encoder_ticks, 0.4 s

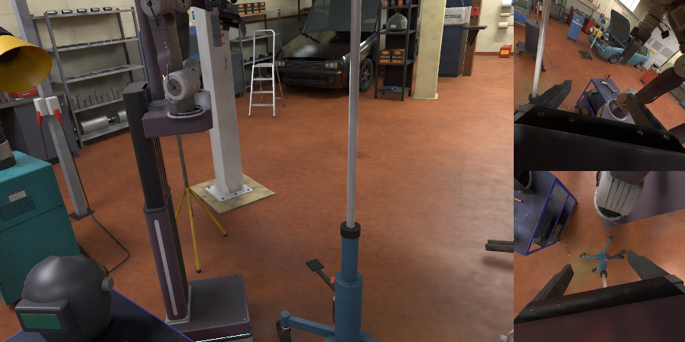R joints 31 -17 84 0 112 -31, 205 -275 1592, 0 0 -100, 0 100 0, 110. L joints 36 -5 112 59 114 78, 275 90 1604, 3 -94 -33, -95 -13 29, 110. Torso joints 976. Camera 178 -1660 1703, 8 91 -40, 99 -12 -8
2401,1859,3007,2048,3326,1695,110,2454,1986,3327,2721,3346,2937,110,976

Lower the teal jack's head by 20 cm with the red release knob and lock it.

2401,1860,3002,2048,3330,1694,110,2455,1984,3324,2722,3348,2940,110,968
